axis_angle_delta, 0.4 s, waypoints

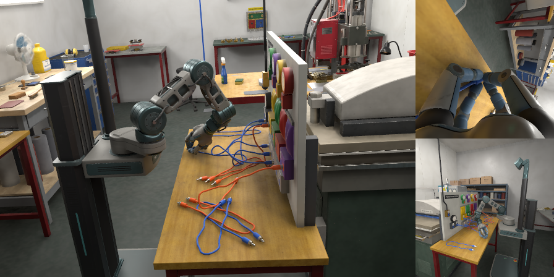R 294 239 825, -61 43 -67, 3 86 52, 8, tips 0 -18 155, 7 0 157, 0 9 157, -19 0 156. Base. Camera 522 -1462 1522, -8 93 -36, 100 6 -7

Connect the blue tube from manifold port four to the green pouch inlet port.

position: -0.3 -0.2 1.4; rotation: -0.04 -0.19 -0.98 1.3; gripper: 0.0; thumb: 0.0 2.5 -1.6; index: -3.9 0.0 -3.6; middle: 0.0 -4.0 -3.6; ring: 3.9 0.0 -3.0
base: 0.0 0.0 0.0
